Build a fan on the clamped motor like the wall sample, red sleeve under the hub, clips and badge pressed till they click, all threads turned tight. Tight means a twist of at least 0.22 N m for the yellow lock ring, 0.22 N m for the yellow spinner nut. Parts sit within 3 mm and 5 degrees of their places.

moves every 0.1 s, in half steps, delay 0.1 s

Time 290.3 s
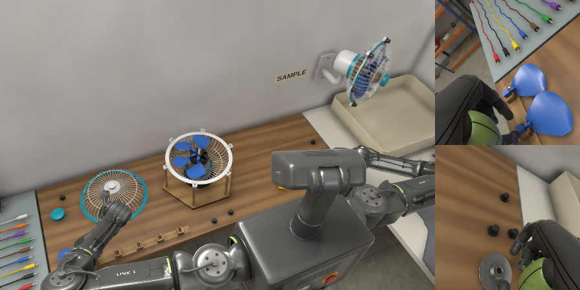C550 R628801482499600500499500600022t516521607i517573607m506544574r490540566l478539560e681721411 L416796382502600494592501540007t515469624i516437625m507457574r490460566l478461560e428717326

hold
hold
L500510500501498498500
L501520503
L501522503
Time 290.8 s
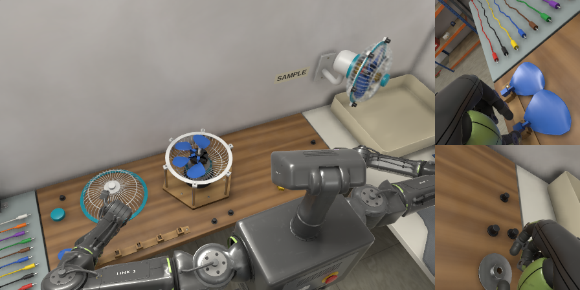C550 R628801482499600500499500600022t516521607i517573607m506544574r490540566l478539560e681721411 L416797382503600494591500541007t515469624i516437625m507457574r490460566l478461560e428717327

L500518500
L500510500e502508501
hold
hold
hold
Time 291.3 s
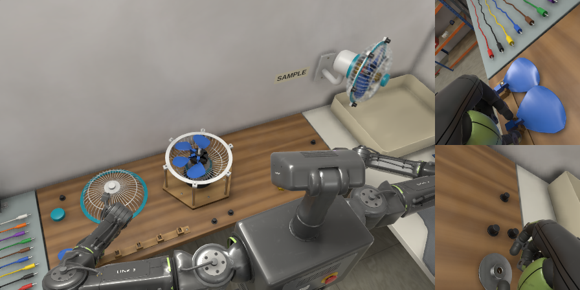C550 R628801482500600500499500600022t516521607i517573607m506544574r490540566l478539560e681722411 L416800383503600494591500541007t515469624i516437625m507457574r490460566l478461560e427719328

L500500500t500496500i500505500
hold
Li500505500
Lt500496500i501505500
L501494498i500501500
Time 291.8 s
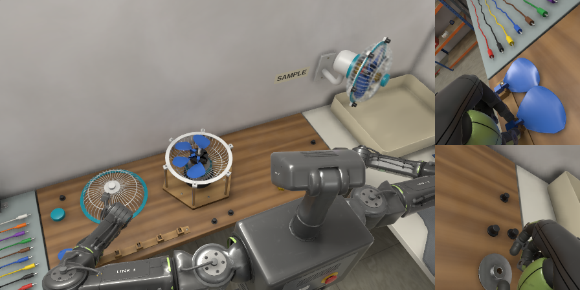C550 R628801482499600500499500600022t516521607i517573607m506544574r490540566l478539560e681722411 L416801383503600494591500541001t515465624i516441626m507457574r490460566l478461560e427719328

L501486498t500497500
L500478500t500497499i501506498
L500472500t501493497i502512496m500500498r500500498l501499498
L505466504499502502500t501488495i503517494m500500497r500500497
L515462512499508502500t501486495m500500497l501499497
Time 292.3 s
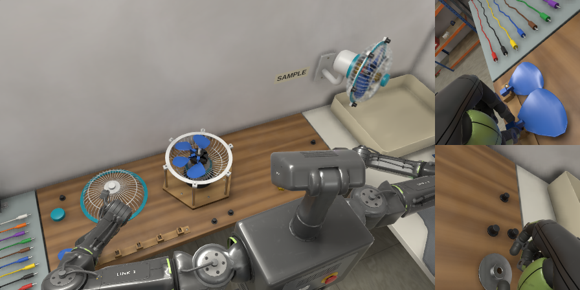C550 R628801482499600500499500600022t516521607i517573607m506544574r490540566l478539560e681722411 L416796383503600494591500541000t515464624i516444625m507457573r490460565l479461559e428718327

L538454531500518500500i502513495m500500497r500500497l501500497
L559444549502526501500m500500497r500500497
L572440560502532501500m500500497l500500498
L577442564500536500500t502486495m500500497r500500497l500500498
L580446567501536498500
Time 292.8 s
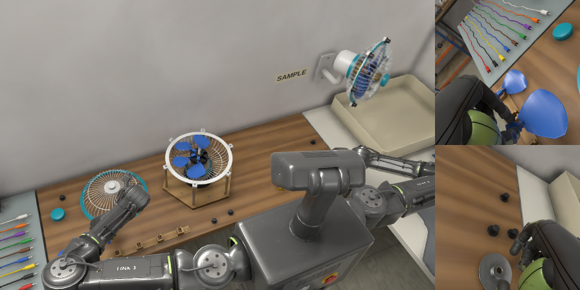C550 R628801482499600500499500600022t516521607i517573607m506544574r490540566l478539560e681722411 L429782394501600495598501520000t515464624i516445625m507457568r490460561l479460555e427716332

L581450570501536498500m500500497r500499497l500499498e502468577
L581454570502536501500e506464583
L582456572502536501500t502487496m500500497r500499498l500499498e514466590
L582460572501536498500e518470585
L580462574501536498500e525470584
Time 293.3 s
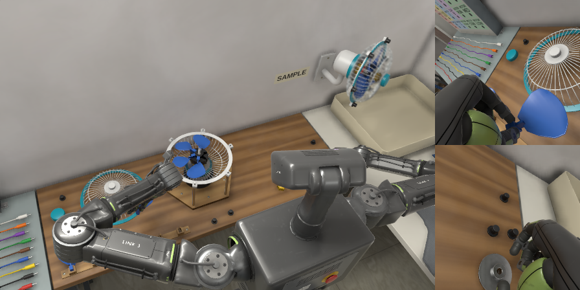C550 R628801482499600500499500600022t516521607i517573607m506544574r490540566l478539560e681721411 L451769414499600495599501486000t515464624i516444625m507456564r490459558l478459552e428707353

L582462574503534499500m500499499r500499499l500499499e528468580
L582462574503534499500
L582464574503536499500
L580466574503536499500r499499499
L579468575501536498500
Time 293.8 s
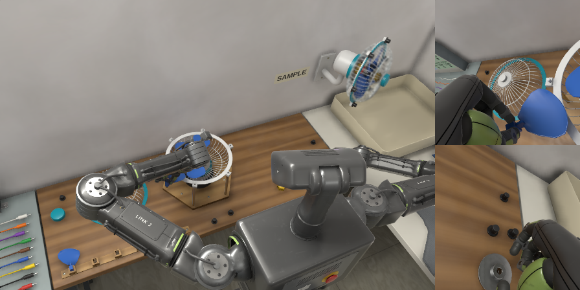C550 R628801483499600500499500600022t516521607i517573607m506544574r490540566l478539560e681721411 L473760435498600497589500455000t515464624i516444625m507455563r490458556l478458551e437700376

L576468577501538498500e547480559
L574470578503540499500e545480552
L571474579503542497500e539488544
L562484582503546497500
L549496582503548499500
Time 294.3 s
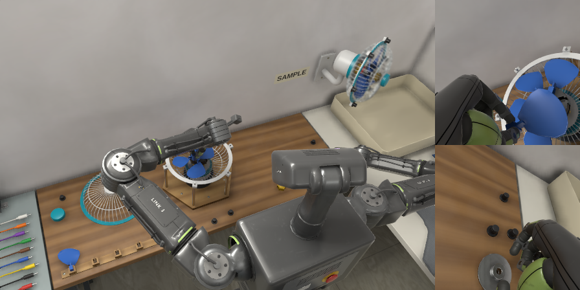C550 R628801483499600500499500600022t516521607i517573607m506544574r490540566l478539560e681721411 L494753457499600498567499426000t515464624i516444625m507455563r489458556l478458551e449695392

L532514569503544499500
L520532552503534499500
L509544529503520499500
L502546511503510499500
L499530502
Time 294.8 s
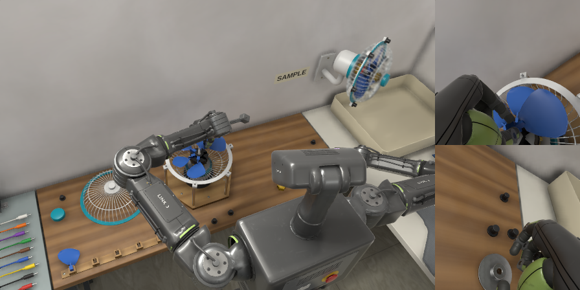C550 R628801483499600500499500600022t516521607i517573607m506544574r490540566l478539560e681721411 L501758472499600499542499409000t515464624i516444625m507455563r489458556l478458551e454701399

hold
hold
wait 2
L495498496t503486495r500499500
L496498494e499492497
hold
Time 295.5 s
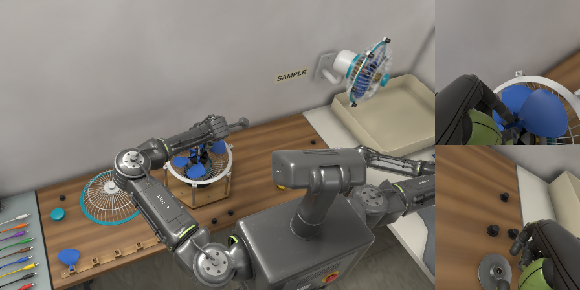C550 R628801483499600500499500600022t516521607i517573607m506544574r490540566l478539560e681721411 L501762472499600499540500408000t515464624i516444625m507455563r489458556l478458551e453704399

hold
L499498497
hold
L499498497503498499500
L500500500506494496500
L500504500506492494500
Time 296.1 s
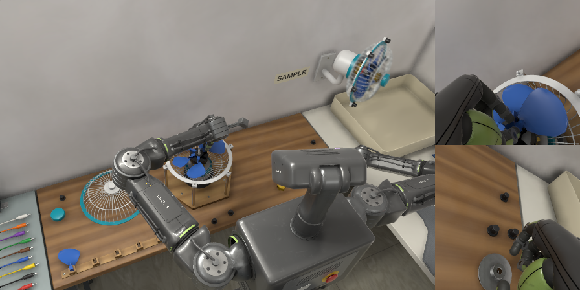C550 R628801483499600500499500600022t516521607i517573607m506544574r490540566l478539560e681721411 L501763472499600500540500409000t516464624i516444625m507455563r490457556l478458551e453703399

L498508499
L499508497
L497508497
L499508496
L499510497
